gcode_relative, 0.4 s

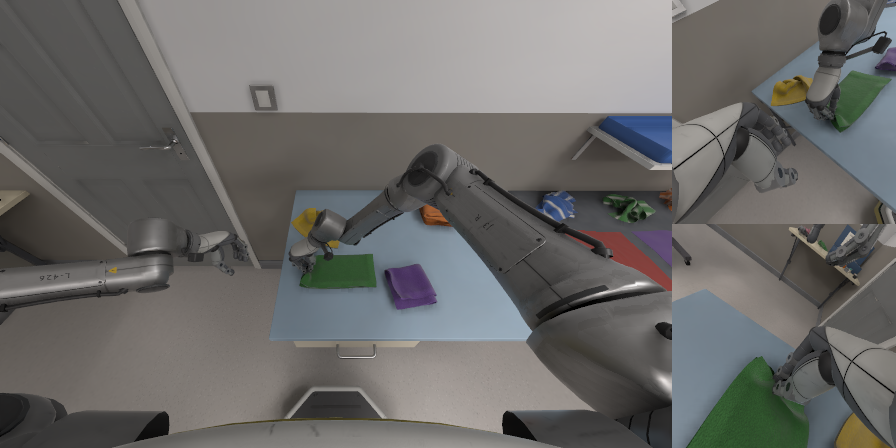R 550 109 788, -5 -10 -99, -1 100 -10, 0, tips 17 39 135, 24 52 135, 7 56 137, -11 52 132. L 486 292 929, -15 -17 -97, -94 33 8, 36, tips 14 -25 134, 25 -77 136, 6 -77 135, -11 -77 132. Base. Head 0 48. Camera 135 3 1498, 67 0 -75, 0 -100 0

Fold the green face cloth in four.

T1 G91 G1 X-0.5 Y-5.2 Z14.9 A1.6 B-0.1 C-0.5 S0.0
T2 G91 G1 X0.0 Y0.0 Z0.0 A0.0 B0.0 C0.0 S35.6
